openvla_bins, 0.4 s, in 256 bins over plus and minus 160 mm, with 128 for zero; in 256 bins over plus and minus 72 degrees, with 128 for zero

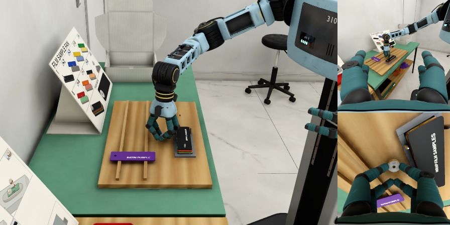R -24 78 1257, -7 91 41, 90 23 -36, 19, tips 19 -17 130, 19 18 131, -19 6 127, -19 -7 126. L 366 1 859, -63 -33 70, 77 -22 60, 112, tips 19 66 131, 19 -66 131, -19 -66 131, -19 66 131. Base. Camera 719, 3 -87 -48

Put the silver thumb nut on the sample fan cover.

169 126 91 130 69 95 9 128 129 127 128 126 127 128 126 127 128 130 127 128 128 128 128 128 128 255 128 128 128 128 128 128 128 128 128 128 128 128 128 128 128
